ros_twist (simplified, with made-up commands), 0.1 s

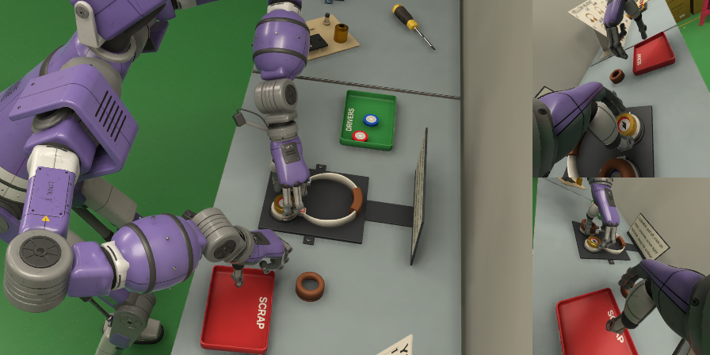R 429 -244 82, 0 0 -100, 71 71 0, 71, tips 15 4 124, 24 90 125, 6 90 126, -10 40 66. L 446 -25 49, 0 1 -100, -51 86 1, 52, tips 15 -13 124, 24 -80 125, 6 -80 125, -10 -40 66. Base. Camera 556 -1113 1274, -9 68 -73, 99 17 3

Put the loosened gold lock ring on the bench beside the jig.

right_twist: {linear: {x: 0.000, y: 0.000, z: 0.000}, angular: {x: 0.00, y: 0.00, z: 0.00}}
right_gripper: {position: 0.071}
right_thumb: {thumb_x: 0.000, thumb_y: 0.000, thumb_z: 0.000}
right_index: {index_x: 0.000, index_y: 0.000, index_z: 0.000}
right_middle: {middle_x: 0.000, middle_y: 0.000, middle_z: 0.000}
right_ring: {ring_x: 0.000, ring_y: 0.000, ring_z: 0.000}
left_twist: {linear: {x: -0.002, y: 0.005, z: -0.002}, angular: {x: -0.01, y: 0.02, z: -0.61}}
left_gripper: {position: 0.051}
left_thumb: {thumb_x: 0.000, thumb_y: 0.000, thumb_z: 0.000}
left_index: {index_x: 0.000, index_y: 0.000, index_z: 0.000}
left_middle: {middle_x: 0.000, middle_y: 0.000, middle_z: 0.000}
left_ring: {ring_x: 0.000, ring_y: 0.000, ring_z: 0.000}
cmd_vel: {linear: {x: 0.000, y: 0.000}, angular: {z: 0.00}}
